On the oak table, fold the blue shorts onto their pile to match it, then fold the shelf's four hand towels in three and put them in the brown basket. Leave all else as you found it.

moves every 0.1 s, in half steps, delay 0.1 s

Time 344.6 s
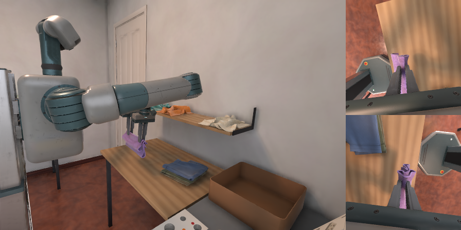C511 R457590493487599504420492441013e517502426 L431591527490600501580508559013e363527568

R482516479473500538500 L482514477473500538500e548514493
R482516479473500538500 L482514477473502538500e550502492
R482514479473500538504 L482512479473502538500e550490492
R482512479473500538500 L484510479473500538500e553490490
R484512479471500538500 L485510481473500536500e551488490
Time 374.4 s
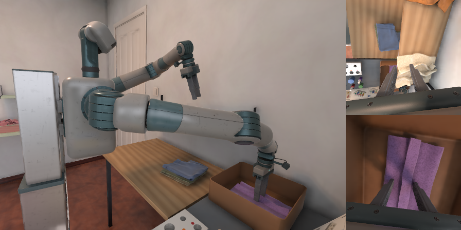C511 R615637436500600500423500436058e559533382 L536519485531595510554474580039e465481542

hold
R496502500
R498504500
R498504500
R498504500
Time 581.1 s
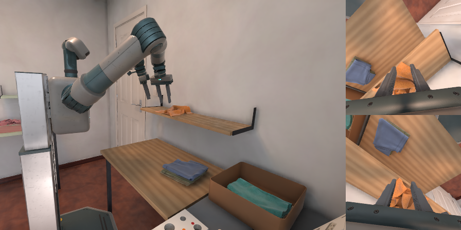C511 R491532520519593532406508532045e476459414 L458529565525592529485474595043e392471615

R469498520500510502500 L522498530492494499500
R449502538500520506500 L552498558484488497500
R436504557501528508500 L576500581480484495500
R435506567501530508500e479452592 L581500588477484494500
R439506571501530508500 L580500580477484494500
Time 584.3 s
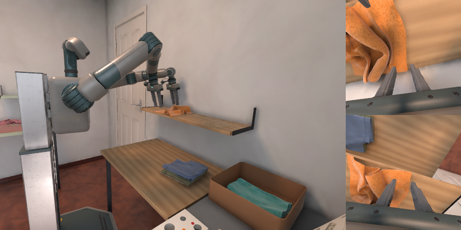C511 R476547571519596522424500565045e469454476 L510545602520597514443500582043e413493606

R508524499 L518532495
R508524499 L518532495
R506522500 L516530495
L510518497
R500506498
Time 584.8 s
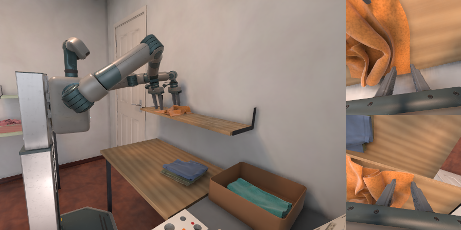C511 R478552571519596522424500565045e471456477 L514551601520597513444500583043e416497604

hold
hold
hold
L498500498500502500500
hold
hold
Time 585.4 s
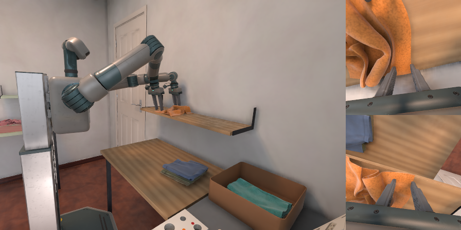C511 R478553571519596522424500565045e471457477 L515553601520597513444500583043e417498603

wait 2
L496496498
R496498496 L494496496
hold
R496496498
L496496498
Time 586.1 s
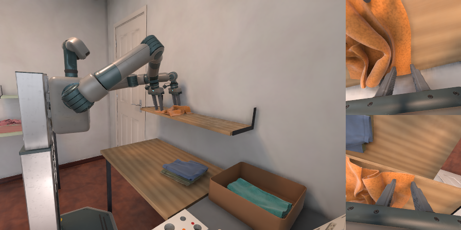C511 R478553571519596522424500565045e471457477 L514553601520597513445500583043e417498604

hold
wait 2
R498504498 L498502498
R498510498 L500512500
R498514496 L502520500
R500516498 L500526500
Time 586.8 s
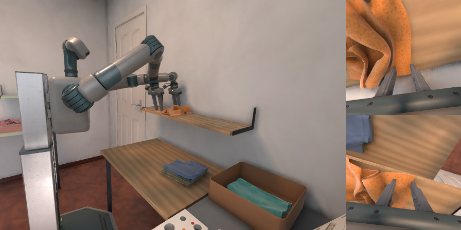C511 R478553571519596522424500565045e471457477 L514553601520597513445500583043e417498604

L500522498
R498502498500500500497 L498518498
R498502498 L498516498
L498512498
R500506500 L498510498
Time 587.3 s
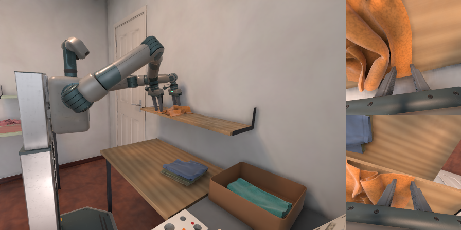C511 R478555571519596522424500565042e472458477 L515555601521597513445500583043e417500604

hold
hold
L498508498
R500506500500498500497 L498508498500500500497
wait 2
R500504498
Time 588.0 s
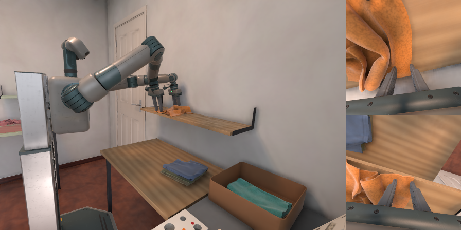C511 R478555571519596523424500565040e472458477 L515555601521597513445500583040e417500605

R500504498498500500495 L498508498500500502495
hold
R500506500
hold
R500506498500500500496 L498508500500500500495
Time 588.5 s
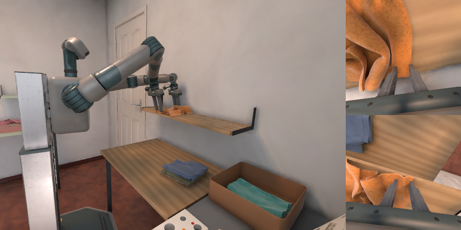C511 R478555571519596522424500565035e472458478 L514555601521597513445500583035e417500604

hold
hold
hold
R500506498500500500495 L498508500500500502495
hold
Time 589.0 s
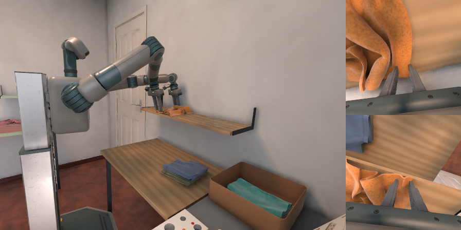C511 R478555571519596522424500565026e472458478 L515555601521597513445500583026e417500604

L498510500
hold
R500506500500500500495 L498510500500500500495
hold
hold
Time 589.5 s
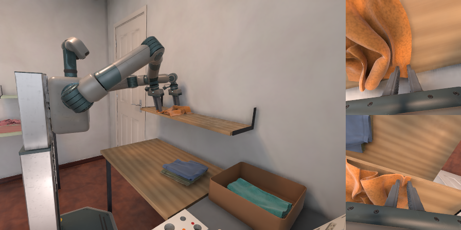C511 R478555571519596523424500564021e472458477 L514555601521597513445500583022e417500604

L498508500
R500506498500500500496 L498508500500500502495
hold
R500500500 L498500500500500500500
hold
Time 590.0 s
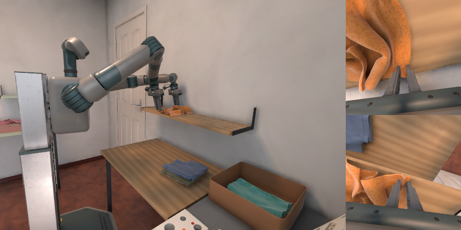C511 R478555571519595523424500564018e472458477 L514555601521597513445500583017e417500604

hold
L498500500
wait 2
L498504500
R498504498 L498506500
R498506498 L498508500
hold
L498508500
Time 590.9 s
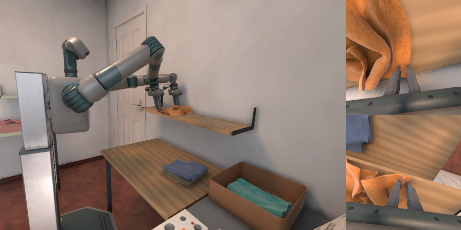C511 R478555571519595523424500565017e472458477 L514555601521597513445501583017e417500605

R498506500500500500495 L498510500500500500495
hold
R500506500500500500496 L498510500500500500496
hold
R500506500500500500497 L498510500500500502497
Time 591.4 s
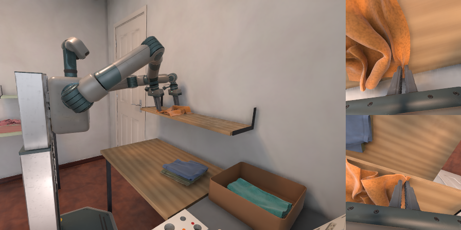C511 R478555571520595523424500565009e472458477 L514555601521597513445501583009e416500605

hold
R498506500500500500497 L498510500500500502497
hold
L498508502
L498508502500500500504
hold
R498506500500500502504 L498510502
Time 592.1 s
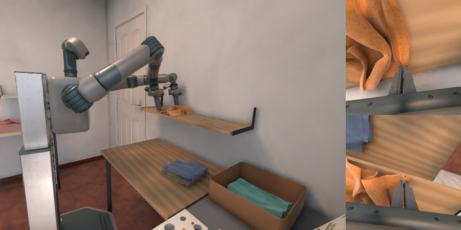C511 R478555571520595523424500565004e472458477 L514555601521597513445501583005e417500605

hold
hold
hold
hold
R494476498498502500500 L496480500500502502500
R490446499498506500500 L492450501500504502500
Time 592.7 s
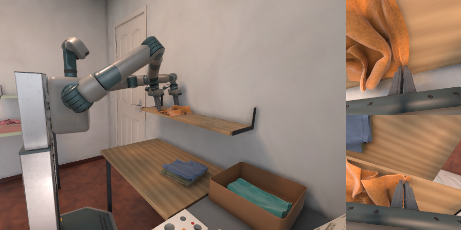C511 R478555571519595523424500565005e472458477 L514555601521597513445501583005e416500605

R488420497500508500500 L486422501
R483410491e479464482 L480408499502500500500
R483408485502500496500 L472408498504494498500
R485410483504494494500 L470410500504486496500
R488412479505490492500 L464412503504482494500e480448503
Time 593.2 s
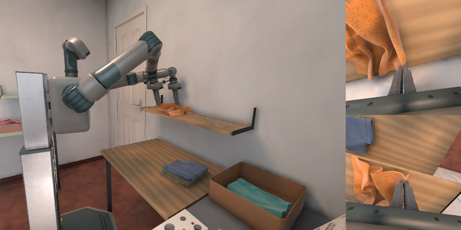C511 R476541570521595522426500567004e468452474 L512541601521597514445500584005e415493604

R490416475505490492500 L462414503504480494500
R488418473506488494500e487472453 L456418501506480494500
R484422469505488492500 L452422500506480494500
R482428467503484492500 L448428498503480492500
R480434467503482490500 L445432494503478492500
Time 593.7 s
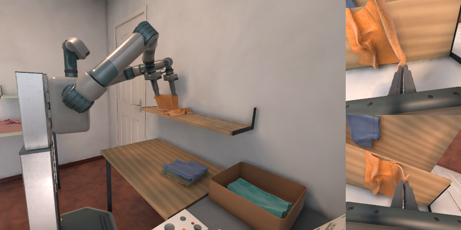C511 R474523565524593528421502561004e464444463 L504524602523595520434500575005e408482607

R477438466501478488500 L441436490503476490500
R473440464501476488500 L437440487503474488500
R469440460501474488500 L431442483503472486500e450460524
R465444458501472488500 L424446479501472488500
R463450457501472486500e488486447 L420450476501472488500
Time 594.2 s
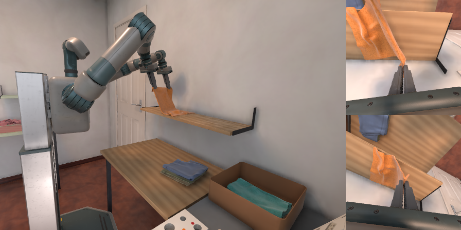C511 R469510558527590533413508549004e462440452 L492511600527592527422505563005e398474612

R463458457501472486500 L420456474501474488500
R465466456499474486500 L420466472501474488500
R465472456499474488500 L420472472501474488500e449460510
R467478458499474486500 L422478470499472488500e442450504
R467482458497474486500 L421482468499472486500e444454502
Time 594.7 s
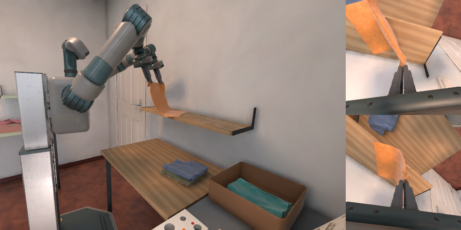C511 R462501550529587539406517531004e460438440 L476502595531589534413512547005e387466616

R465484456497474486500 L419484466497472486500e450466506
R465486458497474486500 L419486464497474486500e456474507
R467488458497474486500 L419486464497474486500e454468501
R467490458497472484500 L419490462497474486500e445454490
R465490458497472484500 L417492460495474486500e445452486
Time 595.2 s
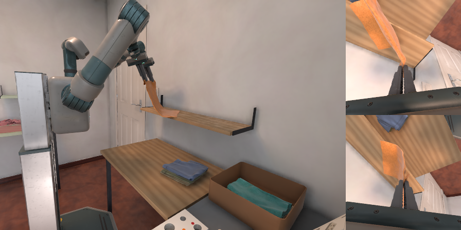C511 R455498541530585544405527512004e459438430 L459499588533586539407523529005e375457617

R465492460497474486500 L419492460495474488500e451460488
R474496472497482490500 L440496470497482492500
R487498485
hold
hold
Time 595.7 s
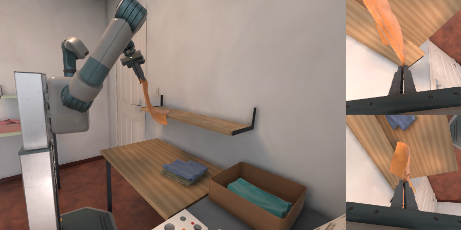C511 R449497534530583547407536497004e458438423 L445497581534584543406530515005e366450615

hold
hold
hold
L496496498500498498500
R496498498
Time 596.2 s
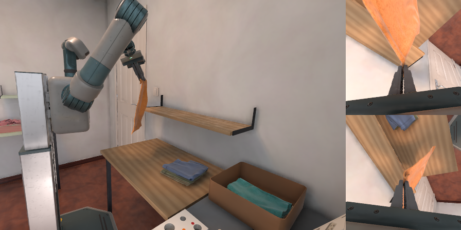C511 R449497534530583547407536497004e458439423 L445498582533584543406530514005e366450615

R496498498
hold
hold
hold
hold
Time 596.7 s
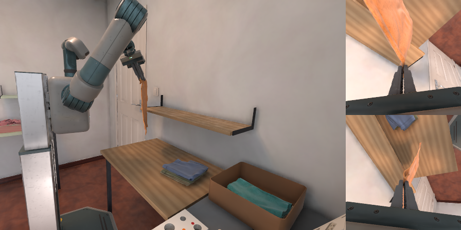C511 R449497534530583547407536497004e458438423 L445498582534584543406531514005e366450615

hold
hold
hold
hold
hold
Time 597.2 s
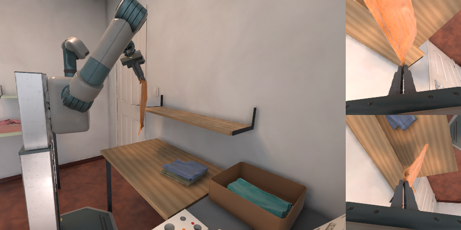C511 R449497534530583547407536497004e458438423 L445498582534584543406531514005e366450615

hold
hold
hold
hold
hold
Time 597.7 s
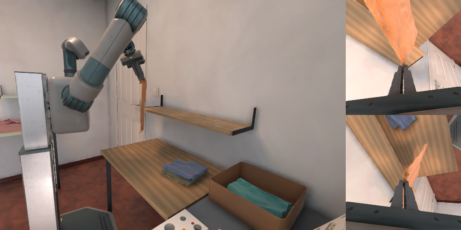C511 R449497534530583547407536497004e458438423 L445498582534584543406531514005e366450615

hold
hold
hold
hold
hold
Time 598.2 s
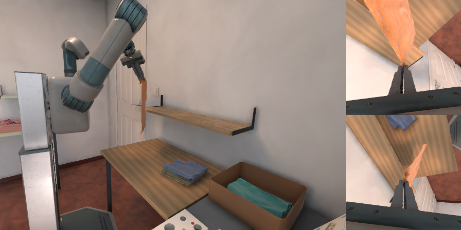C511 R449497534530583547407536497004e458438423 L445498582534584543406531514005e366450615

hold
hold
hold
hold
hold
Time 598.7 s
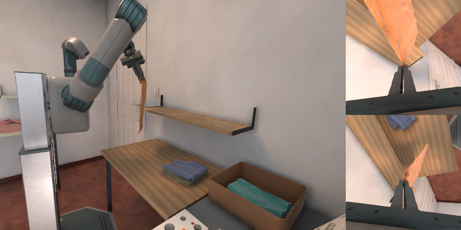C511 R449497534530583547407536497004e458438423 L445498582534584543406531514005e366450615

hold
hold
hold
hold
hold
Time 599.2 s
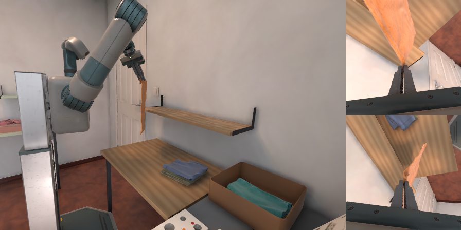C511 R449497534530583547407536497004e458438423 L445498582534584543406531514005e366450615

hold
hold
hold
hold
hold
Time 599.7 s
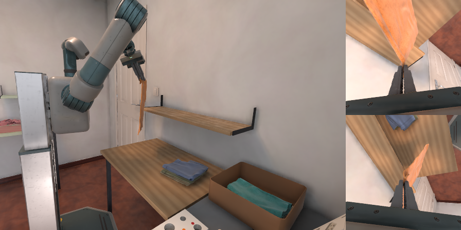C511 R449497534530583547407536497004e458438423 L445498582534584543406531514005e366450615

hold
hold
hold
hold
hold
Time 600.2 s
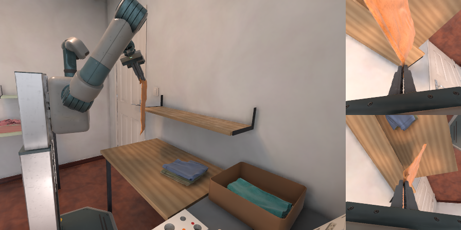C511 R449497534530583547407536497004e458438423 L445498582534584543406531514005e366450615

hold
hold
hold
hold
hold
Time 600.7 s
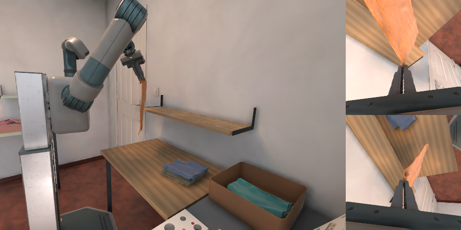C511 R449497534530583547407536497004e458438423 L445498582534584543406531514005e366450615

hold
hold
hold
hold
hold
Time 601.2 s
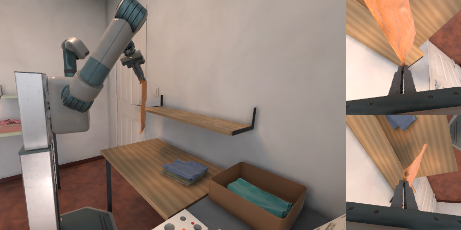C511 R449497534530583547407536497004e458438423 L445498582534584543406531514005e366450615

hold
hold
hold
hold
hold
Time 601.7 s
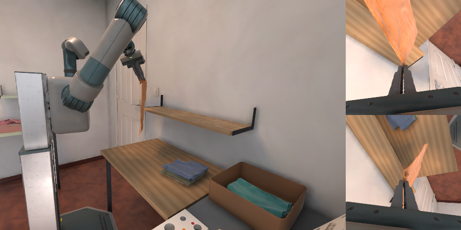C511 R449497534530583547407536497004e458438423 L445498582534584543406531514005e366450615

hold
hold
hold
hold
hold
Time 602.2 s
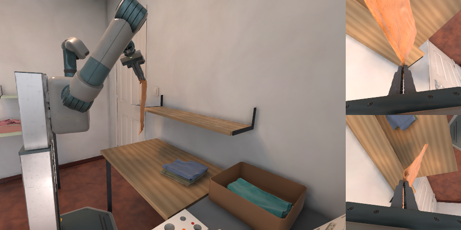C511 R449497534530583547407536497004e458438423 L445498582534584543406531514005e366450615

hold
hold
B496496504
B487488512
B478479522
B470471530
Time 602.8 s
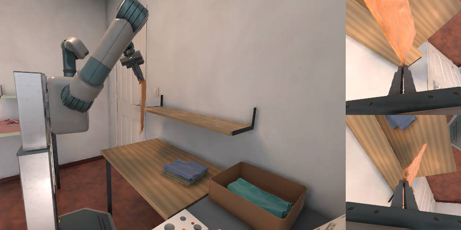C511 R447498534529584547407535494004e458438422 L442498581532584543405530511005e363450612

B463465536
B458460540
B455456544
B455455545
B457457544
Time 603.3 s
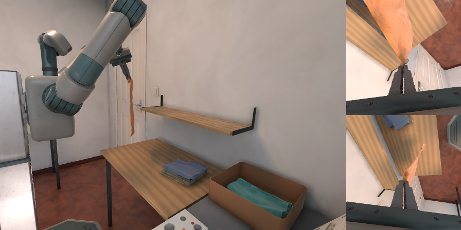C511 R431497517522583551409536481004e460438410 L420497563526584548405531497005e339450586

B460461540
B465467535
B472474528
B480481519
L498502506 B490490510
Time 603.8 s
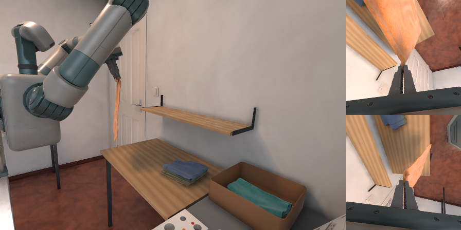C511 R421497501515583554412536469004e463439400 L403497545519584551406531485005e318450556

hold
R496500504
hold
hold
hold
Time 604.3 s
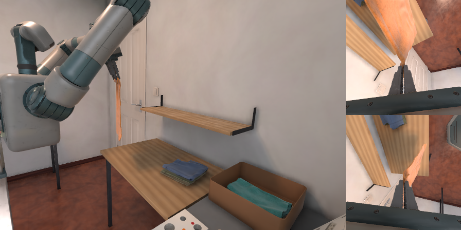C511 R421498502514583553412535468004e464439398 L403498546519584551406531484005e316450552

hold
hold
hold
hold
hold
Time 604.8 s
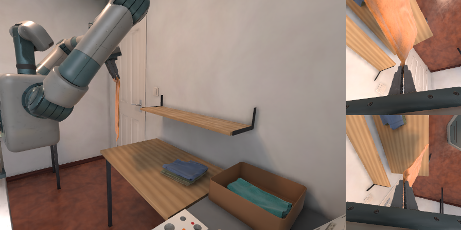C511 R420497501514583554412536468004e464438398 L403498545519584551406531484005e316450552

hold
hold
hold
hold
hold
